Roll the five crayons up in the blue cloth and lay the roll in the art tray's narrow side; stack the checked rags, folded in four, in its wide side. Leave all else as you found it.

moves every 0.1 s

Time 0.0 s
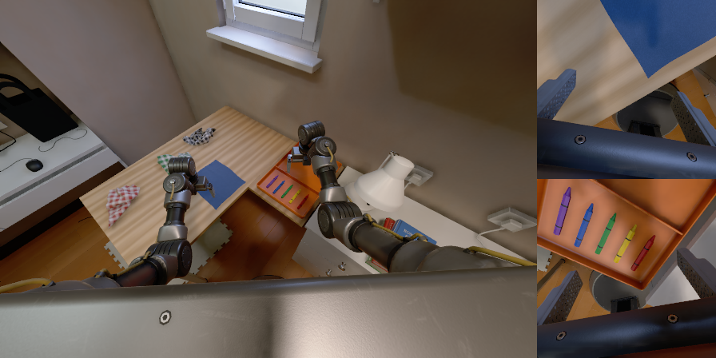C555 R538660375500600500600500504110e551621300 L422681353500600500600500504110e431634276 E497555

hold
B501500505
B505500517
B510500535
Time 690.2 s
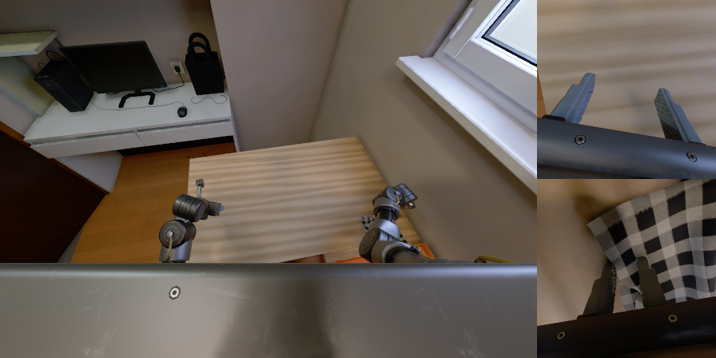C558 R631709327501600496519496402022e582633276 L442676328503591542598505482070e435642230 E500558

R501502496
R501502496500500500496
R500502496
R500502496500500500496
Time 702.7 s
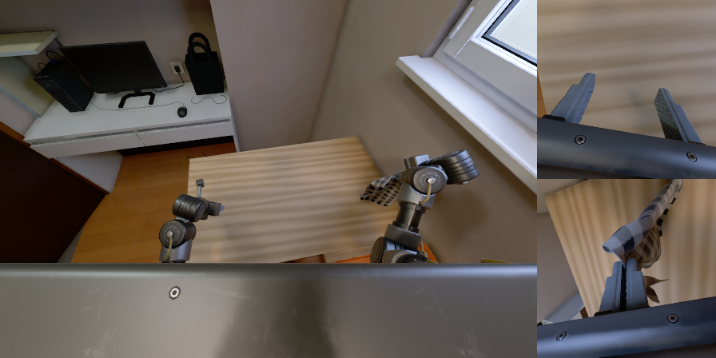C558 R625645344503590544520543412003e588634270 L442676328503591542598505482070e435642230 E500558

R503515486498500502500
R504515486498500500500
R504516485498500500500
R503516485497500500500
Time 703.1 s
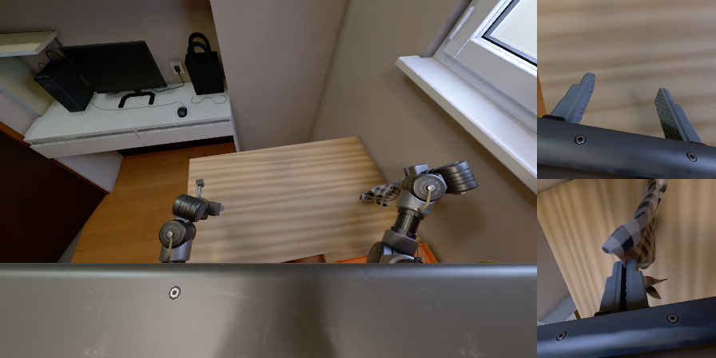C558 R627651338502591542519541411003e585636267 L442676328503591542598505482070e435642230 E500558

R504517484497500500500
R504517483497500499500
R504517483
R504517482498500500500
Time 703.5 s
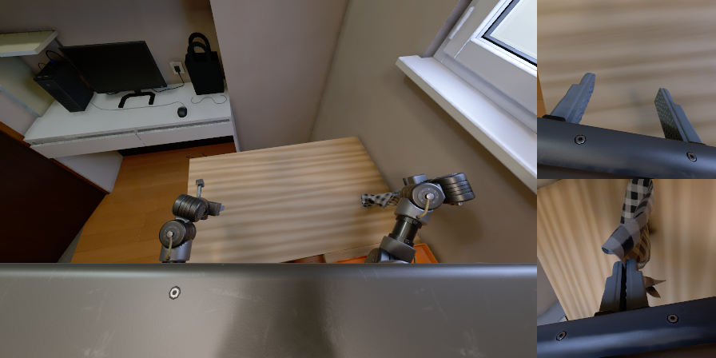C558 R628658332502592539520538409003e583638262 L442676328503591542598505482070e435642230 E500558

R504516482497500500500
R504515482497500500500
R504514482497500500500e489504492
R504513481498501500500e489503492
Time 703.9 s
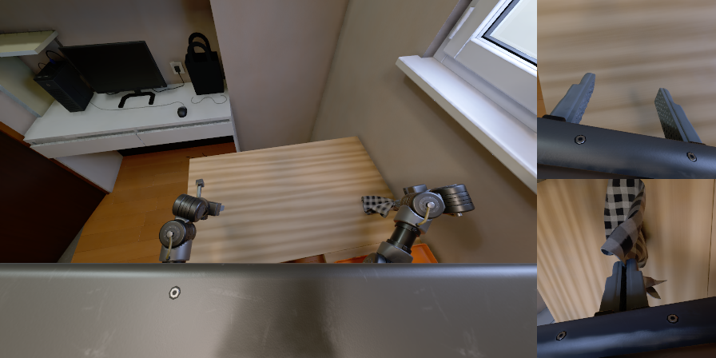C558 R630664324502594535520534408003e579639259 L442675328503591542598505482070e435642230 E500558

R504512481498501499500e492503490
R504512481498500499500
R504512480497500499500
R504512480497500499500
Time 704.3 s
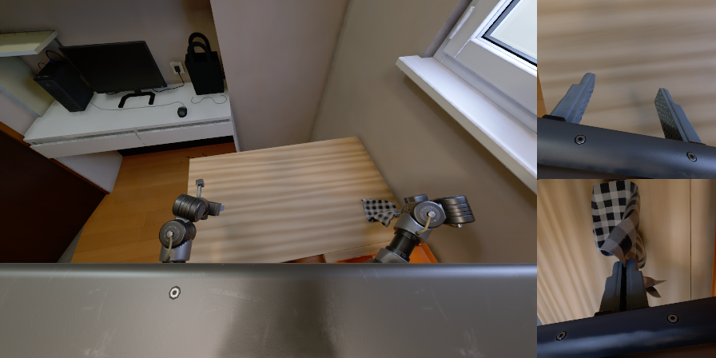C558 R632669316504595532519531407003e576640255 L442676328503591542598505482070e435642230 E500558

R505511479497500499500
R505511478498500499500
R505511478498501499500
R504510479498501499500
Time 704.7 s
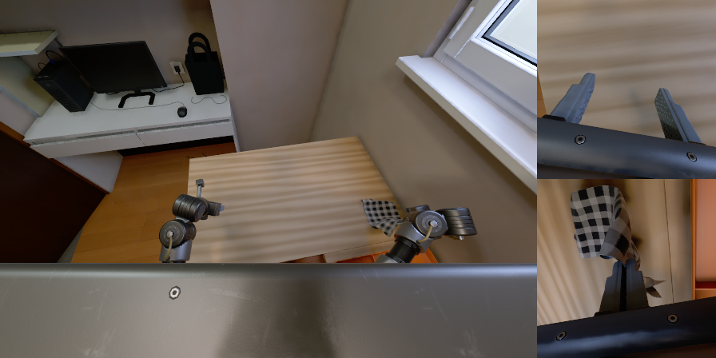C558 R634674308505595529519528406003e573641251 L442676328503591542598505482070e435642230 E500558

R504510478497500499500
R505509477497500499500
R505508478497500499500
R505507478
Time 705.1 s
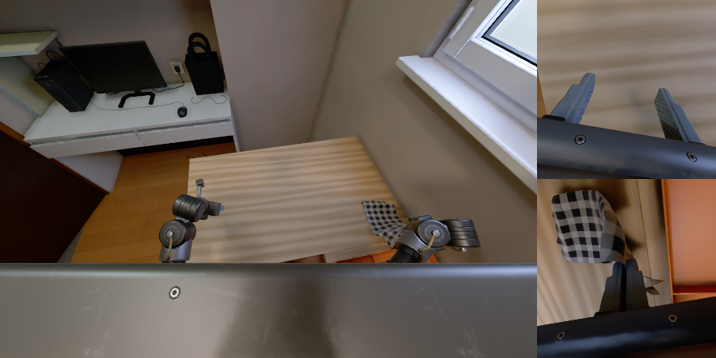C558 R636677298506596526520524405003e572642247 L442676328503591542598505482070e435642230 E500558

R504506478498500499500
R504504478497500499500
R505503477497500499500
R505503476497501498500
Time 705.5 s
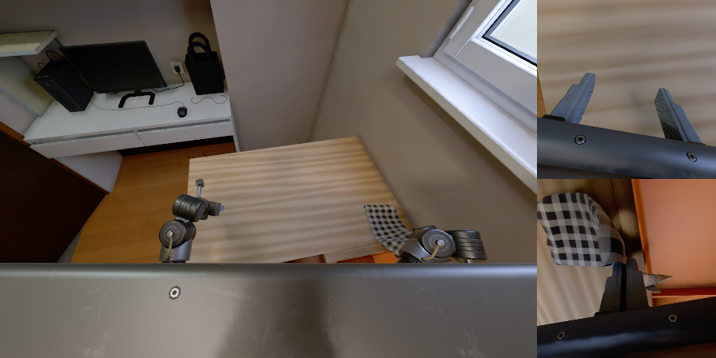C558 R638679289507597523520521404003e571642243 L442676328503591542598505482070e435642230 E500558

R505503475498501498500
R505502473497500498500
R505502472497500498500
R505502472497500497500
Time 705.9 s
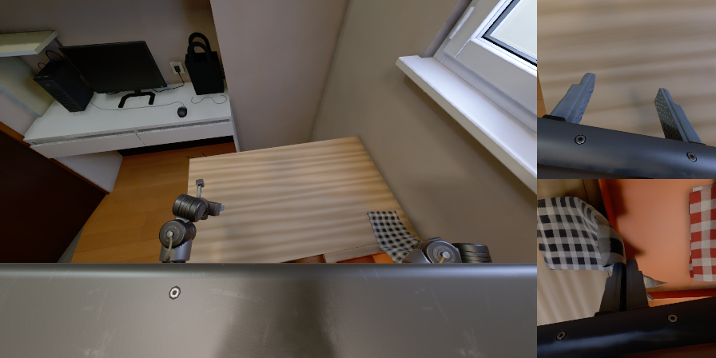C558 R639680278510598519520517403003e569642239 L442676328503591542598505482070e435642230 E500558

R505502472497501497500
R505502473497501498500
R506501475497500498500
R505501477498500498500
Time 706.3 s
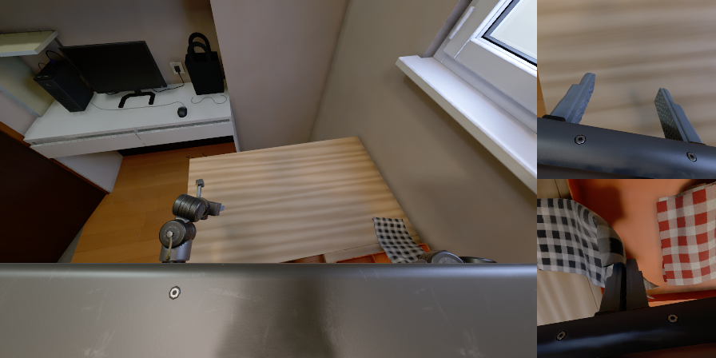C558 R641680269513598516520513403003e567642235 L442676328503591542598505482070e435642230 E500558

R504501480498500498500
R503501483498501498500
R502501488
R501500492498500499500
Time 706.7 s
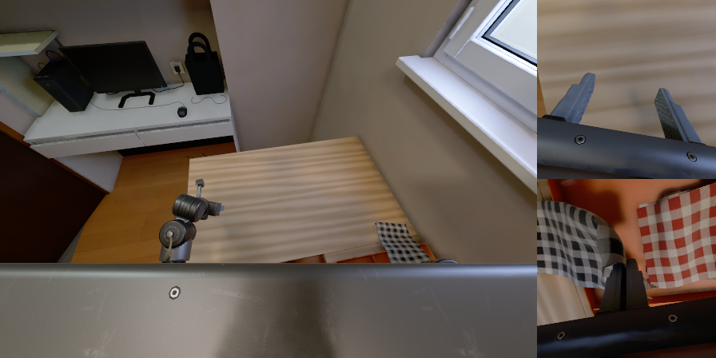C558 R643681262516598513519510402003e565642234 L442676328503591542598505482070e435642230 E500558

R501500497
hold
hold
hold
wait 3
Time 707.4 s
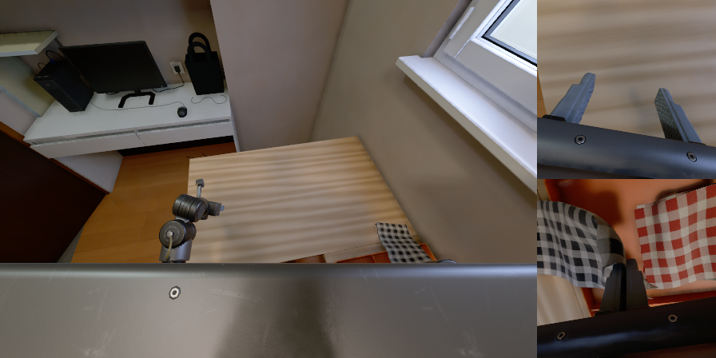C558 R643681261516598512520509402003e565642232 L442676328503591542598505482070e435642230 E500558

R499500497499500499500
R499500494
R498500489498501499500
R498500485497501499500
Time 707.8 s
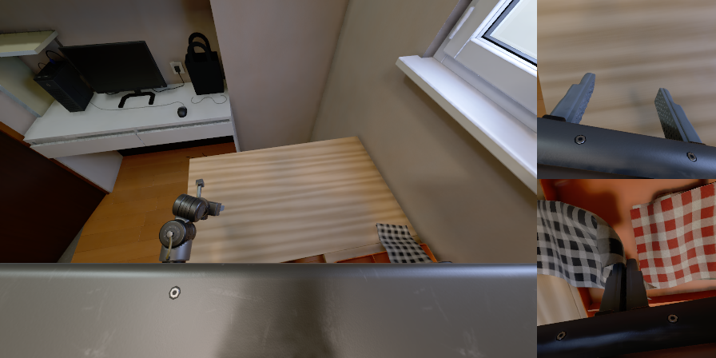C558 R643681260517598511520508402003e564642231 L442676328503591542598505482070e435642230 E500558

R498500481497500499500
R498500480497500499500e497498487
R498500478497501499500e497498486
R499500478496500499500
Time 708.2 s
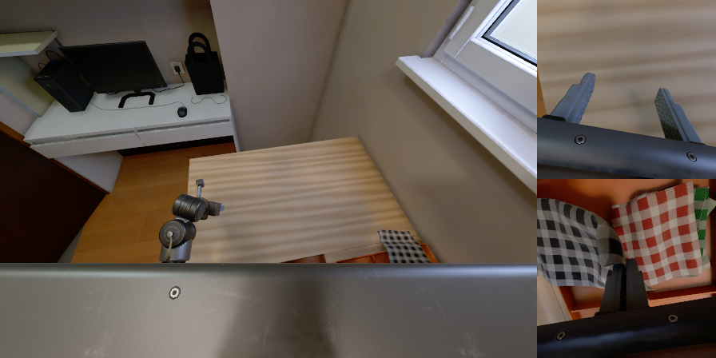C558 R642681251519598506519503402003e563641225 L442676328503591542598505482070e435642230 E500558

R499500478496500499500
R500500480497500499500
R501500481497501499500
R502500482497501499500
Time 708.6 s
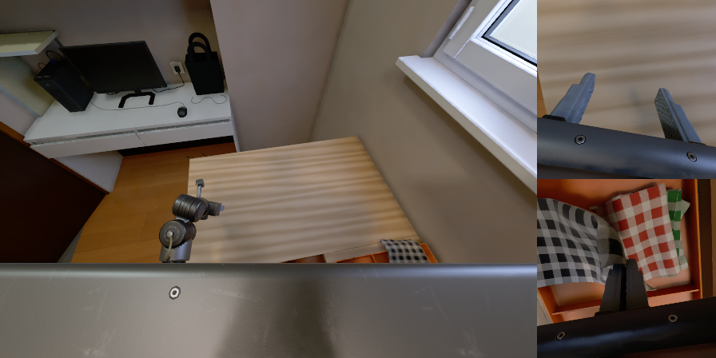C558 R642681243520598502519498402003e561641222 L442676328503591542598505482070e435642230 E500558

R503500481497500499500
R503500480498500500500
R503500479497500500500
R502500480497501500500
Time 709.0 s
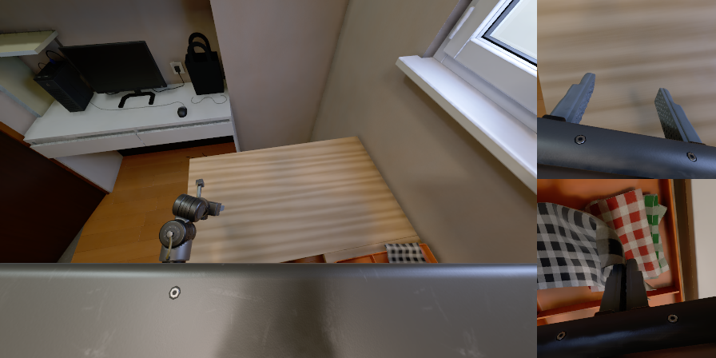C558 R643681235521598499518495402003e561640221 L442676328503591542598505482070e435642230 E500558

R502500481497500500500
R503500482497500500500
R503500484
R502500486498501499500
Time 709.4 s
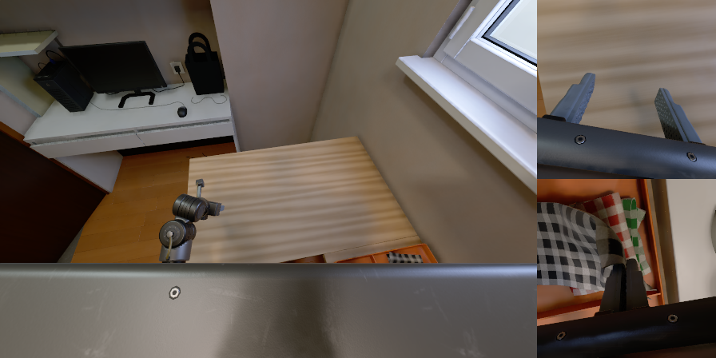C558 R644681228521598495518491402003e561640219 L442676328503591542598505482070e435642230 E500558

R501500491
R501500494498500500500
hold
R500500498
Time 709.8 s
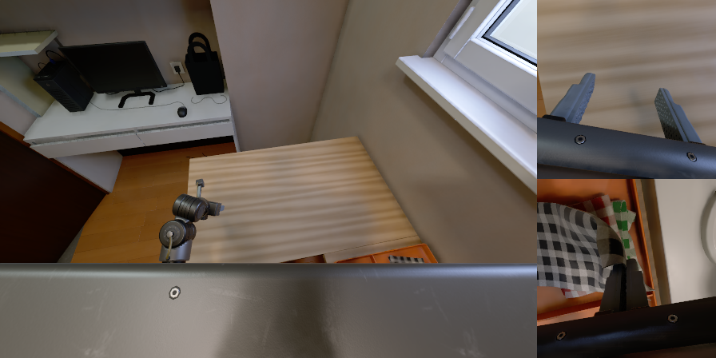C558 R644681225521598493518489402003e561640218 L442676328503591542598505482070e435642230 E500558

hold
hold
hold
hold
hold
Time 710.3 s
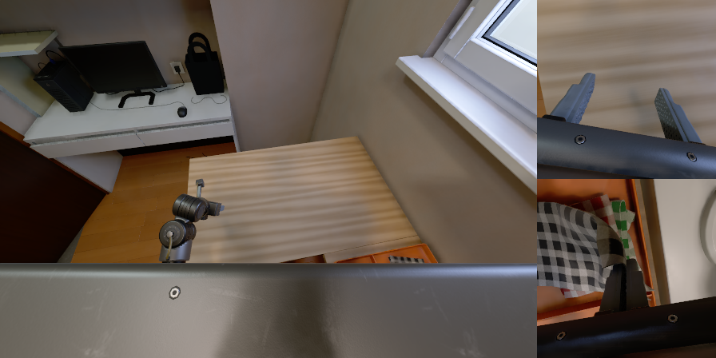C558 R644681224521598493518489402003e561640218 L442676328503591542598505482070e435642230 E500558

R500500498499498500500
R500500496498495501500
R499501492497492502500
R499501489497491502500
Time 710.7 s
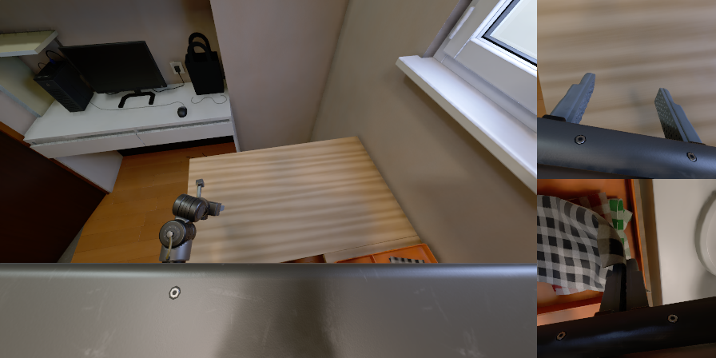C558 R644681222520598492526487404003e561640218 L442676328503591542598505482070e435642230 E500558

R499502486497490502500
R499502485497491503500
R500502486496492502500
R501501486497493502500
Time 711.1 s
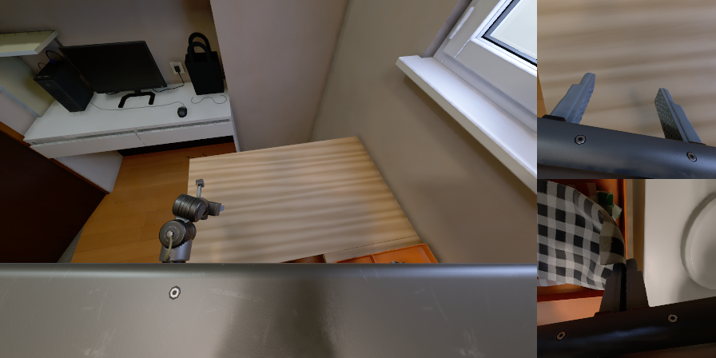C558 R644682216518598490538483409003e561640219 L442676328503591542598505482070e435642230 E500558

R502501486498495501500
R502501487499498501500
R503502487
R504501486499500500500
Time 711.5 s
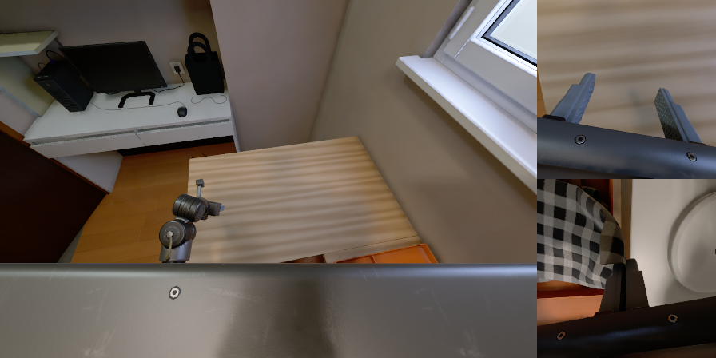C558 R645683212517598489541483410003e562640220 L442676328503591542598505482070e435642230 E500558

R504501487
R503501489499500500500
R502500491
R502500493
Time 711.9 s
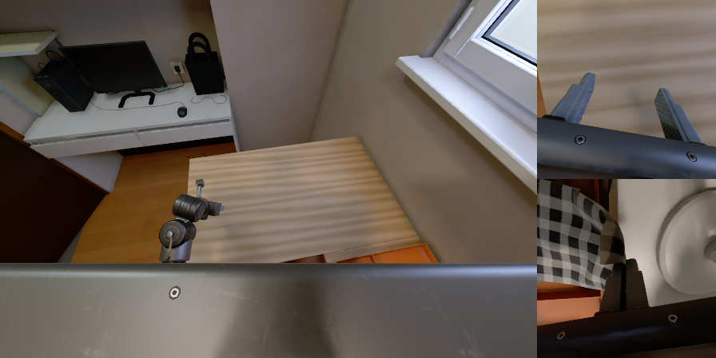C558 R646683207517598488541482410003e564641222 L442676328503591542598505482070e435642230 E500558

R501500497
hold
hold
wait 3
R501498498500502500500
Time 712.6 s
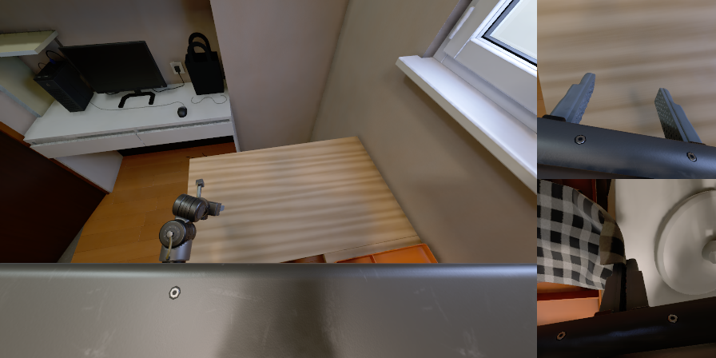C558 R646683206517598488541482410003e564641222 L442676328503591542598505482070e435642230 E500558

R502496497500503499500
R504492495500504498500
R505491495501505497500
R505491495501505497500
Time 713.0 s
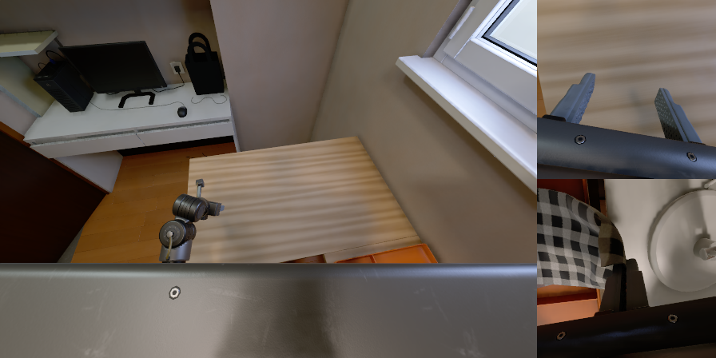C558 R647680204518597488535482408003e565640220 L442676328503591542598505482070e435642230 E500558

R505493497501505498500
R503495501500505498500
R501497506501506498500
R499498511502506498500
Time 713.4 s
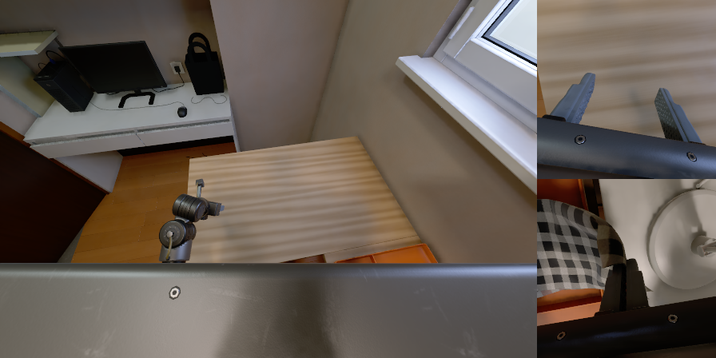C558 R649678205521597487526482405003e565640219 L442676328503591542598505482070e435642230 E500558

R499499515502505498500
R498499518502505498500
R498499519502505498500
R498498519502505498500
